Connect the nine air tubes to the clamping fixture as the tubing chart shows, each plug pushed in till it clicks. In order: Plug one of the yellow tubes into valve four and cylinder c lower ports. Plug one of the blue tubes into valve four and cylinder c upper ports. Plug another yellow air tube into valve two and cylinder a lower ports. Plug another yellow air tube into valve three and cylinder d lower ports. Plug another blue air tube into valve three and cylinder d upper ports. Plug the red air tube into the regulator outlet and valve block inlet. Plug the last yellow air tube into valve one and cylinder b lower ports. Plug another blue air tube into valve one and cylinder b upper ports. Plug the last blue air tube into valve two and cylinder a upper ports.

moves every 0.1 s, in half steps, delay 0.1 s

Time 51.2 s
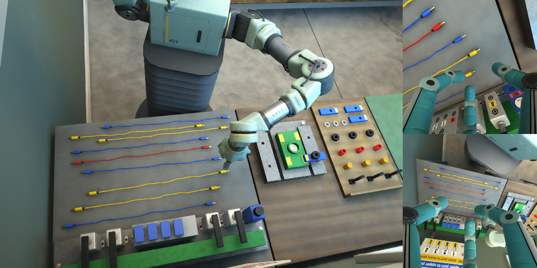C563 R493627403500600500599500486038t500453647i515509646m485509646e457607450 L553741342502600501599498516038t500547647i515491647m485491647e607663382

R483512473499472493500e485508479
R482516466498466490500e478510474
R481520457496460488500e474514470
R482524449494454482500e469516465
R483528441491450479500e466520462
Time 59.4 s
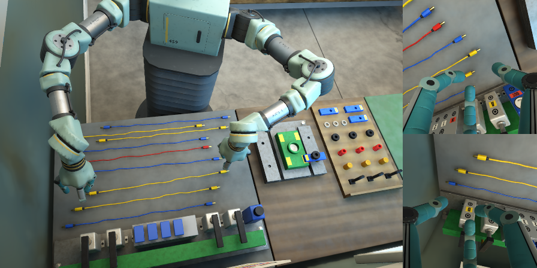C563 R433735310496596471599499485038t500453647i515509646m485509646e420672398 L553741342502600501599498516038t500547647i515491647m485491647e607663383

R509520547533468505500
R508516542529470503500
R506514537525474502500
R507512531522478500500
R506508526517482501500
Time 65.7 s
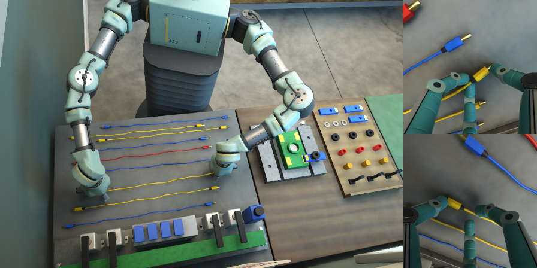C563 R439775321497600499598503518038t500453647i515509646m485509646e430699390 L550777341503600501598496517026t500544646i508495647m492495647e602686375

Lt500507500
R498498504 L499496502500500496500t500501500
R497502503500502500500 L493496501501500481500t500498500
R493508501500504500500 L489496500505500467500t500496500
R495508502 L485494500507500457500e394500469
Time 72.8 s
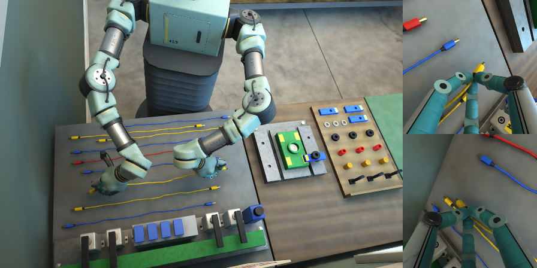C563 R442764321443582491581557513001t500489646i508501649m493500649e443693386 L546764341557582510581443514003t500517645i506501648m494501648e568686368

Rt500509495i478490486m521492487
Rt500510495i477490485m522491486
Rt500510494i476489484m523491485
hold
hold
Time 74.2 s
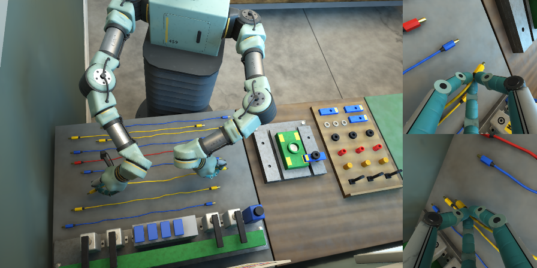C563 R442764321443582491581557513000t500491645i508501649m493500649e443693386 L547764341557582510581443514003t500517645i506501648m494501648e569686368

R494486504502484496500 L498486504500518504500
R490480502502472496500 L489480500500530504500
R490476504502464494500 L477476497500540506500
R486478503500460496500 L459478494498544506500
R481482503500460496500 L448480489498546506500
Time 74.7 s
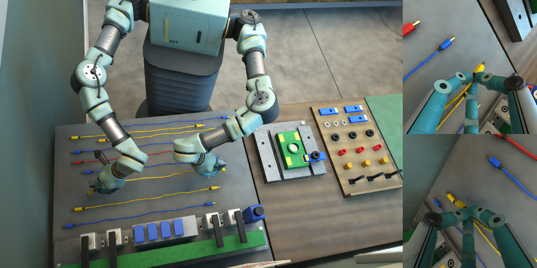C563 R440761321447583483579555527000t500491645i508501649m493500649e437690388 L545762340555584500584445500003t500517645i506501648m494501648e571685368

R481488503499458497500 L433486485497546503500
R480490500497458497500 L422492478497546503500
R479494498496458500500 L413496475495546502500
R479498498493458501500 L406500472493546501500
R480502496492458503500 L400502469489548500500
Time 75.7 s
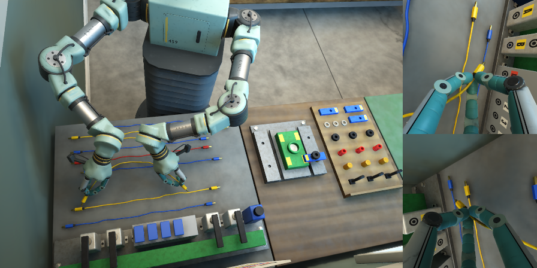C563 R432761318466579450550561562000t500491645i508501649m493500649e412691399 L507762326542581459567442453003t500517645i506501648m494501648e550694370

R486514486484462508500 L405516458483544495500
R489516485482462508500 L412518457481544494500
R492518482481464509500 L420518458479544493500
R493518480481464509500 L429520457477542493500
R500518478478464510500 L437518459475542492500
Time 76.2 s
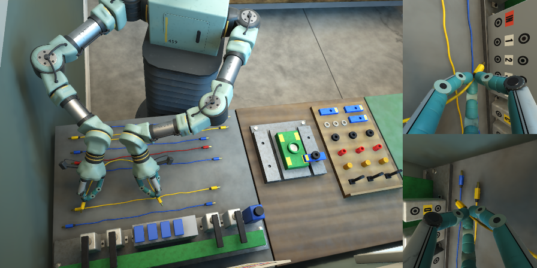C563 R429765313478571433529571565000t500491645i508501649m493500649e403697405 L487766316529573438548433443003t500517645i506501648m494501648e536704374

R501516477476466510500 L446520458475540492500
R508518475476466510500 L456520460474540494500
R510516476476468510500 L467520460474540494500
R513514479479472509500 L477514467479534493500
R517510485484478506500 L486510477483526495500
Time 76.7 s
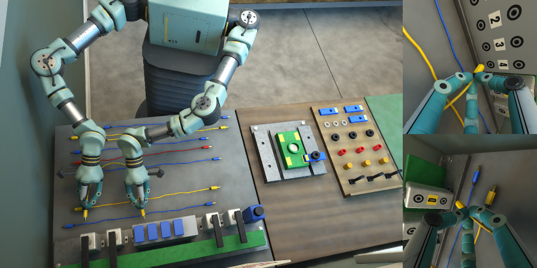C563 R430769307492558419508582557000t500491645i508501649m493500649e400705409 L476770307513559421527421445003t500517645i506501648m494501648e531710377

R512504492 L492504488
R508500497495494502500 L499500497494508498500
hold
L503496503
hold
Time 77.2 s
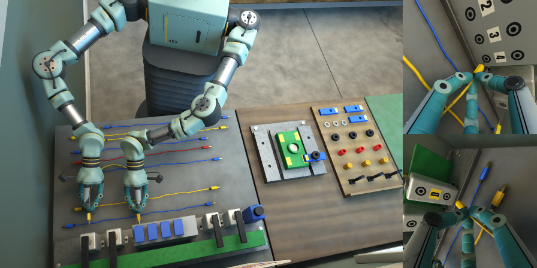C563 R432770305497553415502585553000t500491645i508501649m493500649e400709410 L474771304507554416520417448003t500517645i506501648m494501648e531712377

hold
hold
hold
R504496502 L506496502
R504496500 L506496502499498502500
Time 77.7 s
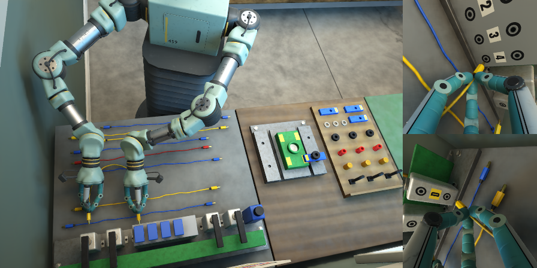C563 R432770305497553415502585553000t500491645i508501649m493500649e400709410 L474771304507554416520417448003t500517645i506501648m494501648e531712377

hold
hold
hold
R503496503
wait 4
L510492496502506501500
L515488491504508500500
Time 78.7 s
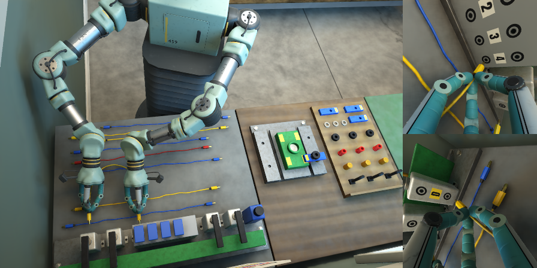C563 R432770305497553415502585553000t500491645i508501649m493500649e400709410 L474771304507554416521417448003t500517645i506501648m494501648e531712377

L514488488504508500500
L506494490
L501500492
L499502493
L498504495
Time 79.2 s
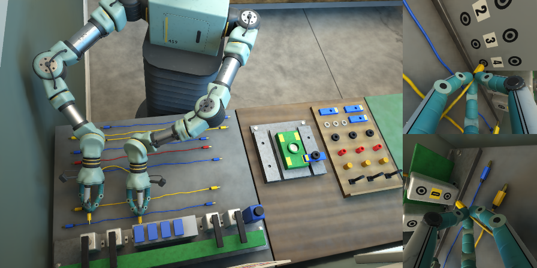C563 R432770305497553415502585553000t500491645i508501649m493500649e400709410 L475770301504556417519418446003t500517645i506501648m494501648e534711376

L499504493
L504502491
L508498490t500499500
L509494493
L511490494
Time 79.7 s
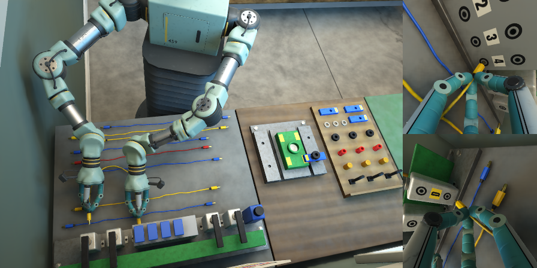C563 R432770305497553415502585553000t500491645i508501649m493500649e400709410 L474772300504556417518418445003t500517644i506500648m494500648e532712377

L511492494
hold
Lt500498500i487504493m513504493
Li486505492m514505492
hold
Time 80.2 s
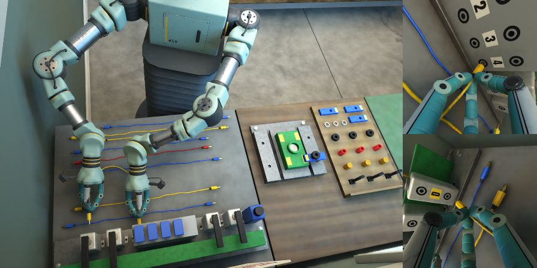C563 R432770305497553415502585553000t500491645i508501649m493500649e400709410 L475771300503556417518418445003t500516645i506499648m494500648e533712377

Lt500499500i488504494m513504494
hold
hold
hold
L508496490t500498499i486506492m514506492
L508496486t500499500i487505493m513505493
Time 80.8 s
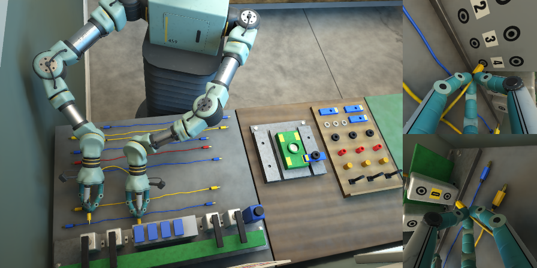C563 R432770305497553415502585553000t500491645i508501649m493500649e400709410 L475771300503556417519418445002t500516645i506499648m494499649e533712377

L510496480
L510494480
L516492476
L518492473
L522492468t500499500i486507492m514507492
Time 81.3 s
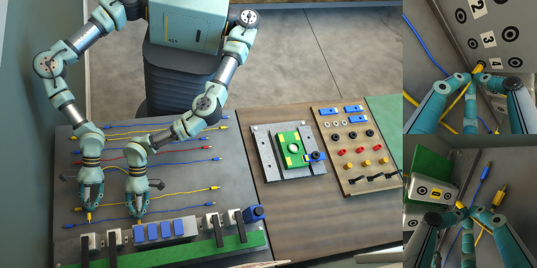C563 R432770306497552415502585552000t500491645i508501649m493500649e400709410 L475771299503556417519419445002t500514644i506497649m494498649e532712377

Rt500506498i481492489m518493490 L525492467t500499500i485509491m515508491
Rt500502499i485495492m513496493 L525492467t500499500i484511490m516510490
Lt500499500i483512489m516511489
Rm514496493 Lt500498500i482513489m517511489
Rt500503499 Lt500497500i481514488m518512488
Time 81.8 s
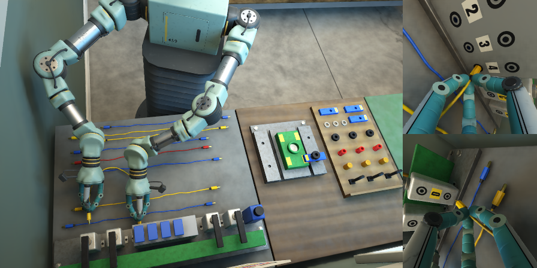C563 R432770305497553415502585553000t500491645i508501649m493500649e401709409 L475770296503557418518419445001t500512643i505494649m496495649e532712377

Lt500497500i481515487m519513487
Lt500497499i480516485m520514486
Ri484494492 L516500487t500496499i479517484m521515485
L512502498t500495498i478518482m522515483
L508502506t500494498i477519482m523516482
L504504512
L504504512
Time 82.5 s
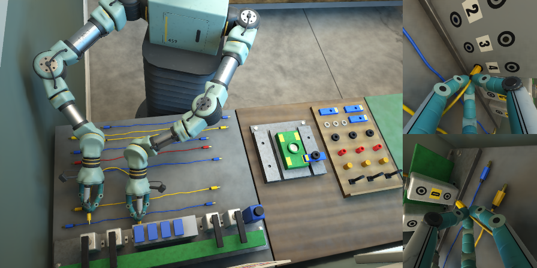C563 R432770305497553415502585553000t500491645i508501650m493500649e400709409 L475770297503556417518418446001t500513643i503494649m495497649e532712377

L504502510
Lt500490495i478515482m525511482
Lt500490496i479513484m524509485
Lt500494497i486510489m518505489
Lt500498500i491507494m513502494
Lt500498499
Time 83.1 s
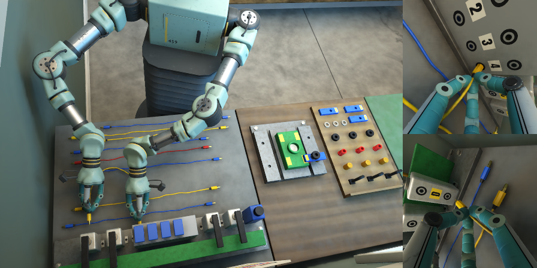C563 R432770305497553415502585553000t500491645i508501650m493500649e400709410 L475771298504556417518418446002t500516645i502497648m494503648e532712377

Lt500500499i493505495m510499495
Lt500506499i505498500m499493500
Lt500506499m499493501
Lt500506499i505499501m499493501
Lt500508500i505498500m497495500
Lt500512502i504498500m496496500
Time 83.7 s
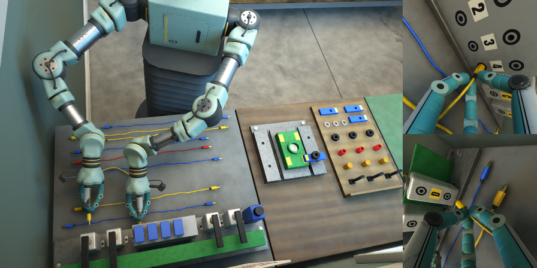C563 R432770305497553415502585553000t500491645i508501650m493500649e400709410 L475771298504556417519418446010t500523644i508495649m493497649e532712377

Lt500514503i504497500
Lt500514502i504498500m496497500
Lt500512501i504498500m496498500
Lt500510500i504498500m496498500
Lt500506500i504498500m496498500
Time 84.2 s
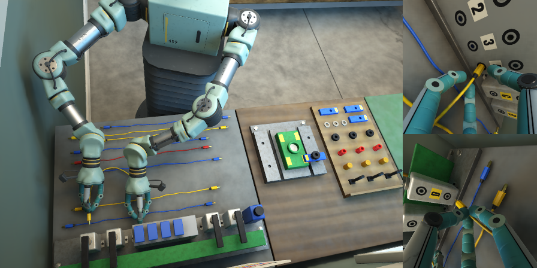C563 R432770305497553415502585553000t500491645i508501650m493500649e400709410 L475771298504556417519418445030t500541647i513492649m488493648e532712377

Li502499499m497498499
hold
Li499500498m500500498
hold
R506496502 L504492506
R518496503 L506478518
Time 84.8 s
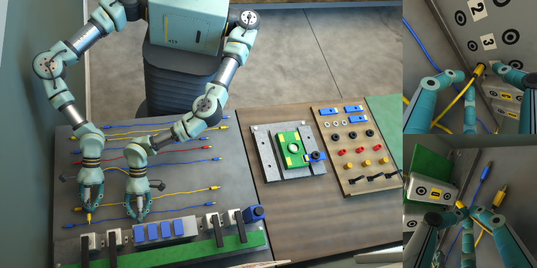C563 R432770305497553415502585553000t500491645i508501650m493500649e400709410 L475771298504556417519418446038t500547647i515491647m485491646e532712377

R534496506 L513458531e528468484
R553496509 L530440547e553452472
R566496508 L550432558e568440468
R573496507 L568432561
R577496502 L581436560
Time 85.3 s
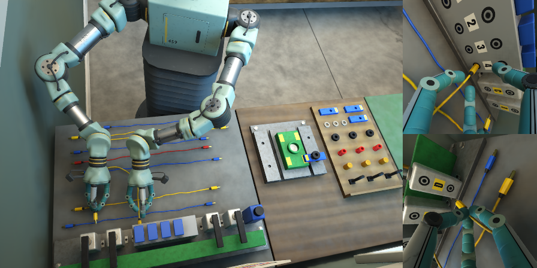C563 R439770306497553415502585553000t500491645i508501650m493500649e402710408 L479763304504556417519418446038t500547647i515491647m485491646e540705373

R574498494 L590446555
R569498485e553504461 L591452551
R552496478 L580464542
R535496478 L560472532
R517496485 L537484520
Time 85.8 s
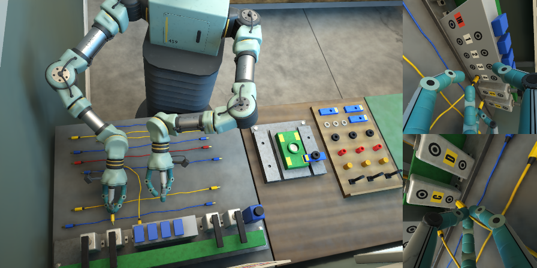C563 R453770304497553415502585553000t500491645i508501650m493500649e411711402 L496753315503556417519418446038t500547647i515491647m485491646e559695368

hold
hold
hold
hold
hold
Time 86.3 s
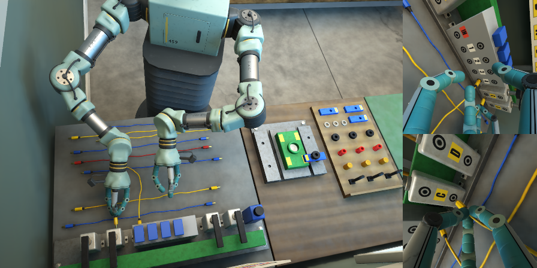C563 R455770302497553415502585553000t500491645i508501650m493500649e413711400 L500751317504556417519418446038t500547647i515491647m485491646e564693368

hold
hold
L499498502
hold
hold
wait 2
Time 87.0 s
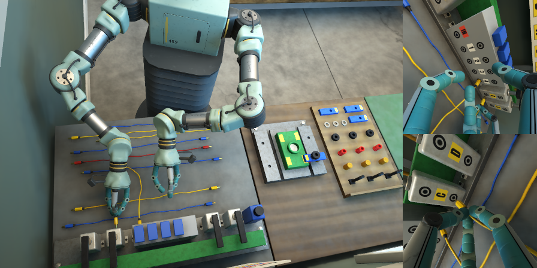C563 R455770302497553415502585553000t500491645i508501650m493500649e413711400 L500751317504556417519418446038t500547647i515491647m485491646e563693368

R500492496504498502500
R498488490
R498488488504498502500
R502496490
R506502492
R508504492
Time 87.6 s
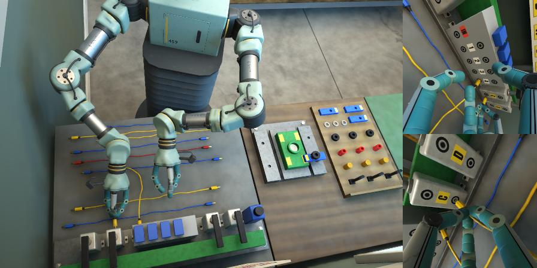C563 R455769300497554416501584554000t500491645i508501650m493500649e414709399 L500751317504556417519418446038t500547647i515491647m485491646e563693368

R507504494
R505502493
R505500493m514495492
R503496493t500504498i482493490m516494491
R503494493t500505497i481492489m517494490
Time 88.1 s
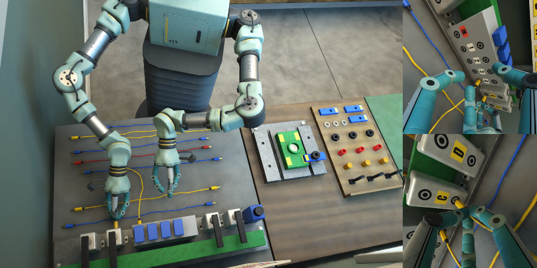C563 R456770298497555416501584555000t500491645i508502650m493501649e417710398 L500751317504556417519418446038t500547647i515491647m485491646e563693368

R501492492t500502499i485494492m514496493
hold
hold
Rt500503499i484493491m515495492
Rt500504498i483493490m516494491
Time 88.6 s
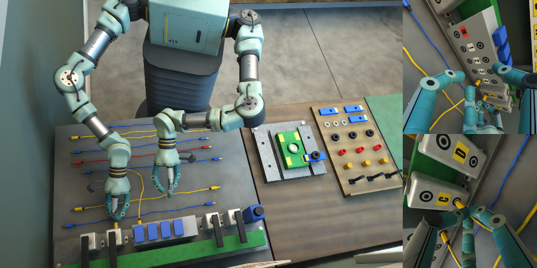C563 R456770297497555416501584555000t500491645i508502650m493501649e417710397 L500751317504556417519418446038t500547647i515491647m485491646e563693368

Rt500505498i481492489m517494490
Ri480491488m518493489
R502496496
R504496491t500502499i485494492m514495493
R505496487
R505496483
R507494479
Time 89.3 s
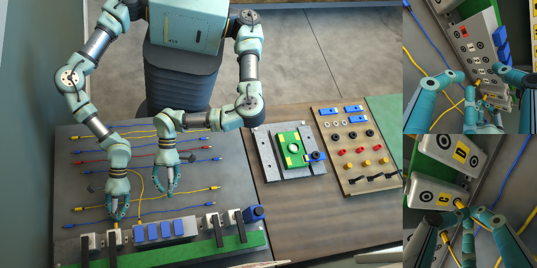C563 R456770297497555416501584555000t500492645i508502650m493501649e418710397 L500751317504556417519418446038t500547647i515491647m485491646e563693368

R507492477
R509490473
R509490469
R510490472
R507494477
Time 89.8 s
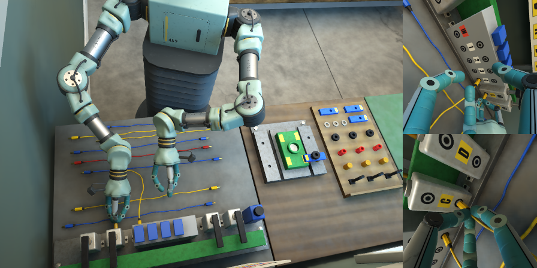C563 R457770294497555417501584555000t500493644i509504650m494503649e421709396 L500751318504556417518418446038t500547647i515491647m485491646e563693368

Ri482491491m512492493
Rt500502500i481490490m513491492
Rt500503499i480489489m514490491
Ri478489487m515490490
R505496483t500504498i477488487m516489489
R501498492t500505498i476487486m517488489
R499500502t500505497i475486485m518488487
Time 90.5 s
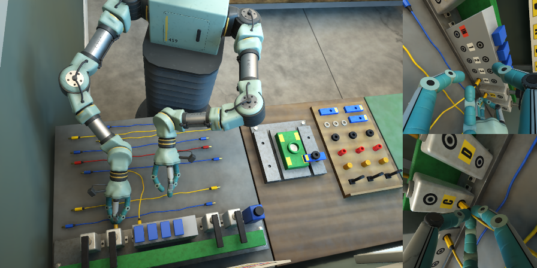C563 R457769294497555417501583555000t500493644i510505650m496504648e421709395 L500751318504556417519418446038t500547647i515491647m485491646e563693368

R497500507t500506497i474486484m519487487
R497500512t500503499i480490489m514491491
R498500510t500501500i483493492m511494494
hold
hold
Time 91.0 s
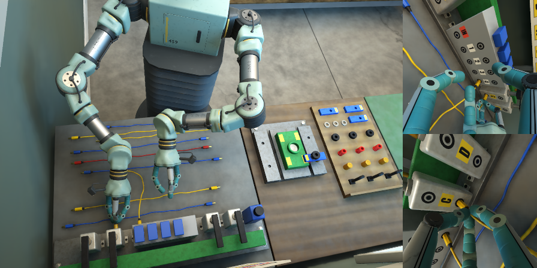C563 R457770295497555416501584555000t500492645i509502650m495502648e419710396 L500751317504556417519418445038t500547647i515491647m485491646e564693368

R498498504t500502499i483494491
Rm512495493
Ri483494491
Rt500495499i503505500m497504500
hold
Rt500494499m497504500
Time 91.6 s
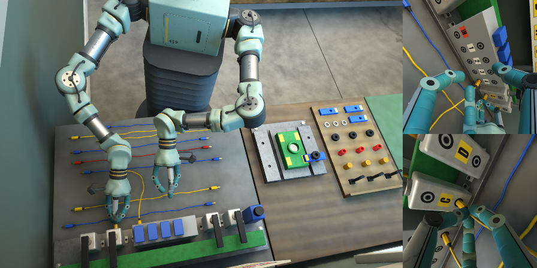C563 R456770295497554416501584554000t500490645i509502650m495501648e418710397 L500751317504556417519418445038t500547647i515491647m485491646e563693368

Rt500493500i503504500m496503500
Rt500491501i504503500m496502500
Rt500489502i504503500m496502500
Rt500488502i504502500m496503500
Rt500488502i504502500m496503500
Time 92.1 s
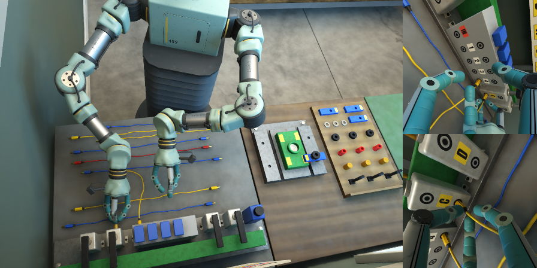C563 R456770296497555416501584555018t500478645i514508650m489506648e418710397 L500751317504556417519418446038t500547647i515491647m485491646e563693368

Rt500489502i504502500m496503500
Rt500489501i502501499m497502499
Rt500490500m499500499
Rt500490500i499500499m500500499
Rt500492499i498499498
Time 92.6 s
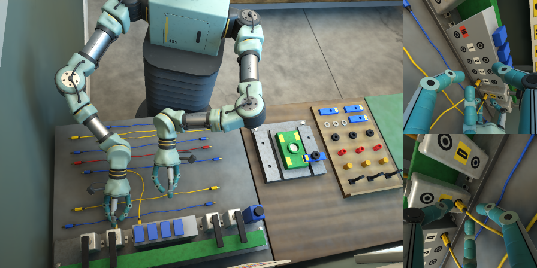C563 R456770296497555416501584555036t500461647i518510649m485509647e418710397 L500751317504556417519418446038t500547647i515491647m485491646e563693368

hold
R502494505i498499498 L503496503
R499476519 L508490506508498501500
R494454534500504500500 L518484510518494503500
R487428557500510500500 L530480512528490505500
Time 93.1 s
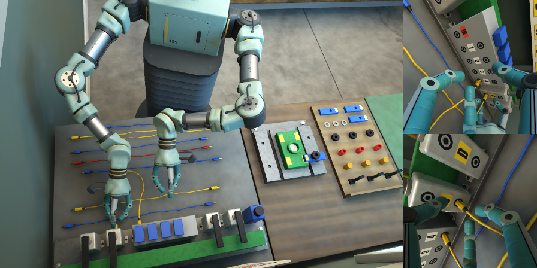C563 R456769296497555416501584555039t500453646i515509647m485509647e418709397 L500751317504557418519419445038t500547647i515491647m485491646e564693368

R482414575500520500500 L536482517536484506500
R476418583500530500500 L542484518540480508500
R473430580500540500500 L544486518539476510500
R473450571500546500500 L544488518538472514500
R475462561500550500500e513486490 L546490519536468513500
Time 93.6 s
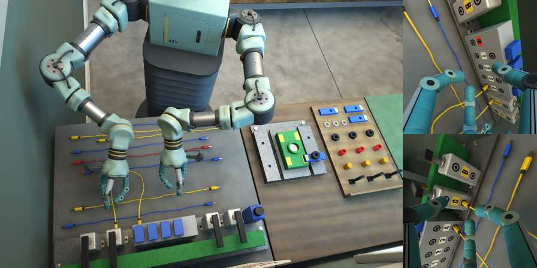C563 R451755310485555418509584554038t500453646i515509647m485509647e409701402 L507749320509575434529435430038t500547647i515491647m485491646e570686368

R478474554500550500500e525488482 L544490518533466514500
R481476551499550502500e533492477 L544492518529464514500
R483480547499550502500 L544492520527464513500
R484482543499550502500 L544492520524462514500
R486484540500550500500 L544492520524460514500
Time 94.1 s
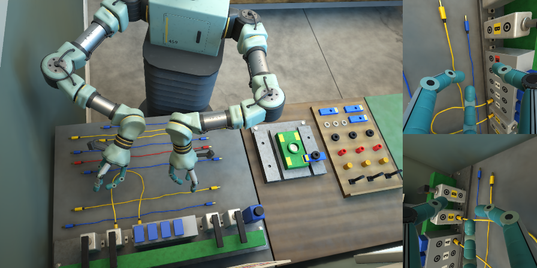C563 R445749322458554428527584547039t500453646i515509647m485509647e412699399 L516748324514589456553456427038t500547647i515491647m485491646e575682369

R486486538500550500500 L542494518522460514500
R486486533500550500500 L542494518521458513500
R487486531500550500500 L541494517518458514500
R488486528500550500500 L541494517518456514500
R491488527500550500500 L541494517516456513500
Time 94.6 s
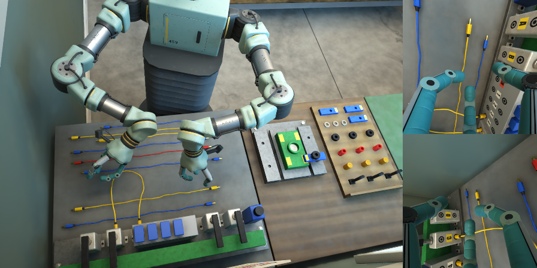C563 R442747329435555447542584534039t500453646i515509647m485509647e421696394 L525747329514596475576473440038t500547647i515491647m485491646e581679370

R493490523500550500500 L540496519514456512500
R494492519500550500500 L538496518514456512500
R495492517500550500500 L538496518514456512500
R496492514500550500500 L536496517512456512500
R497492512500550500500 L536496517511456511500
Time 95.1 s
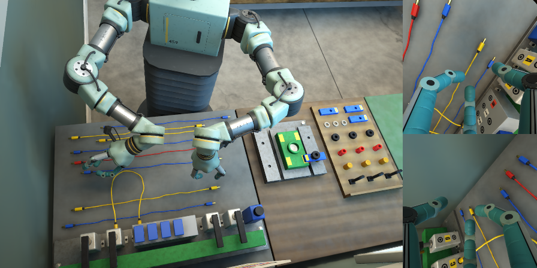C563 R439745334421554473552584517039t500453646i515509647m485509647e433689389 L533747332510599490593487466038t500547647i515491647m485491646e589677372

R497492507500548500500 L534496516511456511500
R498494506500540500500 L529496514509462510500
R498496504500530500500 L521496511506470507500
R499498502500518500500
L504496506502492501500
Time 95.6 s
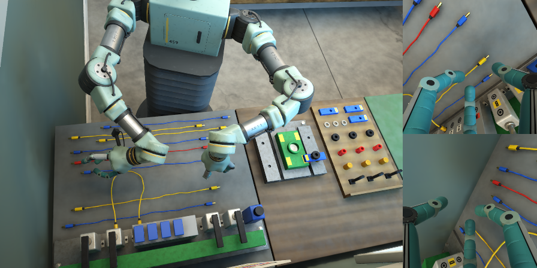C563 R439744336416554499554584500039t500453646i515509647m485509647e445686387 L540747335504600499600496493038t500547647i515491647m485491646e596676374

R498498504
hold
hold
hold
hold
R498498504
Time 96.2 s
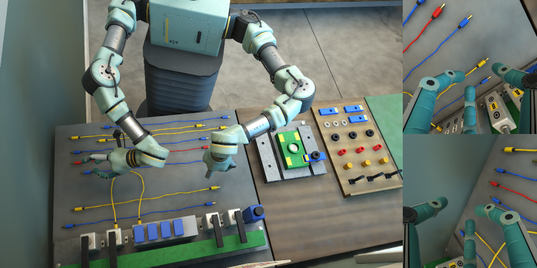C563 R439745336416554503554584499039t500453646i515509647m485509647e447687386 L541746335504600500600496497038t500547647i515491647m485491646e597676374

R496498505 L497498503
hold
hold
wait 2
B502496502
B507487509
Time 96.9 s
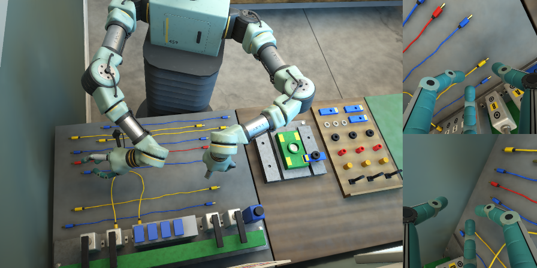C563 R438745336416554503554584499039t500453646i515509647m485509647e447687386 L540747335504600500600496497038t500547647i515491647m485491646e596676374

B514473519
B520461528
B525452534
B528448537
B527449536
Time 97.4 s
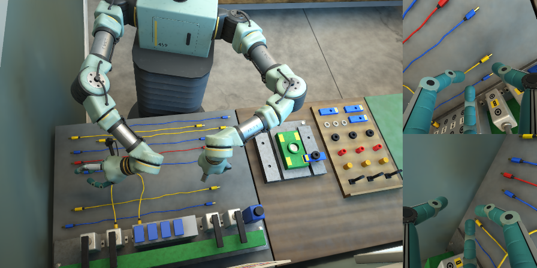C563 R433745325416554496554584503039t500453646i515509647m485509647e437687376 L535747332503600500600497504038t500547647i515491647m485491646e587676374

B524455532
B519465526
B512478517
B504491507
hold
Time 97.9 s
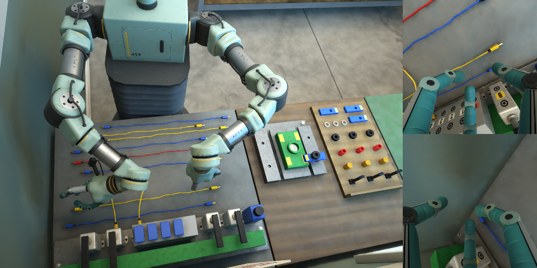C563 R426745308417555488554584509039t500453646i515509647m485509647e427686359 L527747326504600501599496515038t500547647i515491647m485491646e576676375

hold
hold
hold
hold
hold
